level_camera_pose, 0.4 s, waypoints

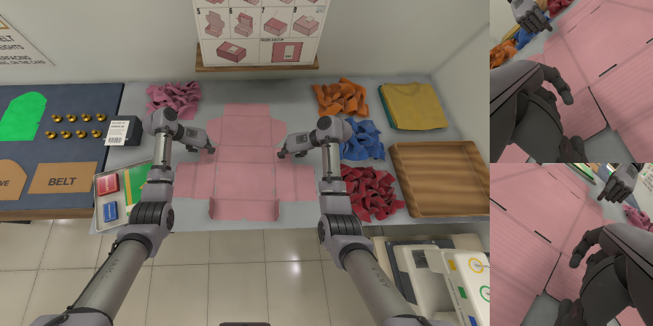R 185 749 321, -9 100 0, -100 -9 2, 25, tips 15 18 108, 23 74 110, 5 43 74, -11 40 66, -27 37 59. L -174 749 343, 9 100 0, -100 9 2, 25, tips 15 -19 108, 23 -75 110, 5 -44 74, -11 -40 66, -27 -37 60. Base. Head 0 69. Camera 1570, 0 93 36, 100 0 0
R546687330491600500400491502025t500500500i500500500m500500500r500500500l500500500 L456687336509600500400509502025t500500500i500500500m500500500r500500500l500500500 B500500500 E500500

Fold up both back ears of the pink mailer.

R544694330491600500400491503025t500499501r500500501 L457694336509600499400509501026r500500499 E499500
